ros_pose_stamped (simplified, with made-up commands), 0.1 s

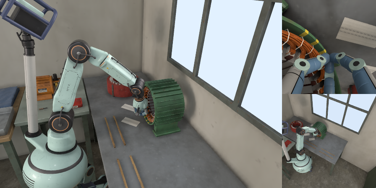R 374 -234 80, 33 8 -94, 7 99 11, 0, tips 0 -6 147, 7 4 147, -6 4 147. Base. Camera -467 -828 810, 70 51 -50, 60 -80 2
pose: {position: {x: 0.3737, y: -0.2344, z: 0.0799}, orientation: {x: 0.043, y: 0.984, z: 0.049, w: 0.167}}
gripper: {position: 0.0000}
thumb: {thumb_x: 0.0000, thumb_y: -0.0061, thumb_z: 0.1473}
index: {index_x: 0.0069, index_y: 0.0044, index_z: 0.1471}
middle: {middle_x: -0.0064, middle_y: 0.0045, middle_z: 0.1473}
base: {forward: 0.0000, left: 0.0000, turn_left: 0.000}

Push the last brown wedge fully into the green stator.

pose: {position: {x: 0.3874, y: -0.2443, z: 0.0810}, orientation: {x: 0.048, y: 0.979, z: 0.037, w: 0.192}}
thumb: {thumb_x: 0.0000, thumb_y: -0.0008, thumb_z: 0.1448}
index: {index_x: 0.0017, index_y: 0.0010, index_z: 0.1441}
middle: {middle_x: -0.0011, middle_y: 0.0007, middle_z: 0.1443}
base: {forward: -0.0001, left: -0.0001, turn_left: 0.000}
